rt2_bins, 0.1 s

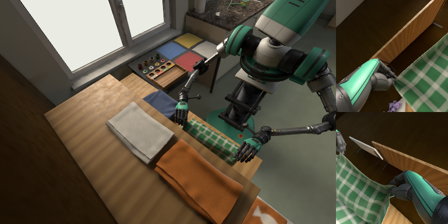R 673 -142 179, 64 49 -59, 47 35 81, 0, tips 17 52 123, 22 63 126, 3 45 125, -13 47 121, -28 49 109. L 645 181 181, 88 -6 -46, -44 21 -87, 0, tips 13 -49 122, 22 -52 126, 2 -51 128, -12 -47 122, -28 -49 109. Base. Camera 1042 139 949, -39 -43 -81, -69 72 -6

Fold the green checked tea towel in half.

0 124 127 125 128 128 128 255 128 128 128 128 128 128 128 128 128 128 128 128 128 128 128 124 128 125 128 128 128 255 128 128 128 128 128 128 128 128 128 128 128 128 128 128 128 128 128 128
